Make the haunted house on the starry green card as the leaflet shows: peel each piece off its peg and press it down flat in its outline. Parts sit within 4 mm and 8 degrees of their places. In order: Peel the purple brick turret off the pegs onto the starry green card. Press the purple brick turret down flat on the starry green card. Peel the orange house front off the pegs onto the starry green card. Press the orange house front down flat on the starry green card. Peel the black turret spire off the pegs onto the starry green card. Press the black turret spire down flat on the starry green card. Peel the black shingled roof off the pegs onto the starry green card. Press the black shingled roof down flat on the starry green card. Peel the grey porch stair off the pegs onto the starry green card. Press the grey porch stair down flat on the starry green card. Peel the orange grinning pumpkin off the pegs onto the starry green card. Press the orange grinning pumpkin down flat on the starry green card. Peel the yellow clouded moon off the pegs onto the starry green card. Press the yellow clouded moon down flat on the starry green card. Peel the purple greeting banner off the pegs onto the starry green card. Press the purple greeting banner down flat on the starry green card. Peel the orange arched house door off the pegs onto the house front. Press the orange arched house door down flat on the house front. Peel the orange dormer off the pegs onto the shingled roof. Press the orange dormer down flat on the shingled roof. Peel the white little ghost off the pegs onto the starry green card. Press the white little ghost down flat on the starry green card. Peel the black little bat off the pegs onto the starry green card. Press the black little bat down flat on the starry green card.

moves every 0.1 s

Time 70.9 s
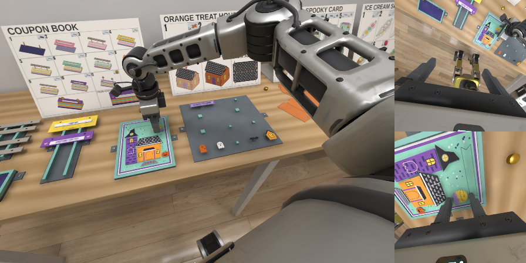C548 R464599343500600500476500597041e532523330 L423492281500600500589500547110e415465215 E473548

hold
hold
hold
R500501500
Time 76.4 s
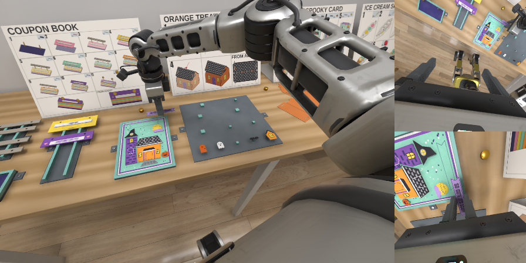C548 R464594354500600499474501597017e529523330 L423492281500600500589500547110e415465215 E473548

R465506482
R475506487
R483505492
R492503496
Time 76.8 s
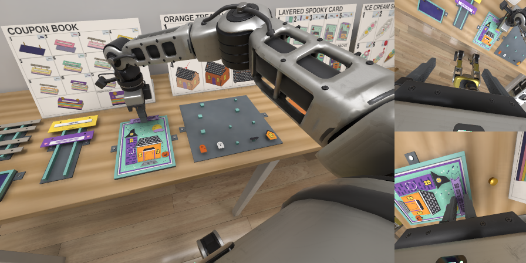C548 R452596348500600500474501597017e519525326 L423492281500600500589500547110e415465215 E473548

R497501499
hold
hold
R500506500
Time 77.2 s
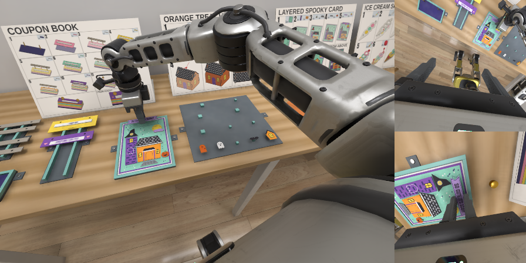C548 R451596348500600500474500597017e518526326 L423492281500600500589500547110e415465215 E473548

R500511500
R500512500
R500509500
R500506500
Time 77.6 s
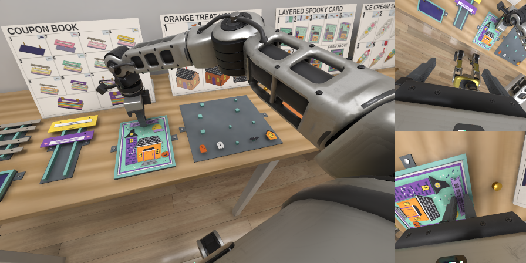C548 R451601348500600499474501597017e518528326 L423492281500600500589500547110e415465215 E473548

R500502500501500500510
R500500500501500500506
hold
R499496502
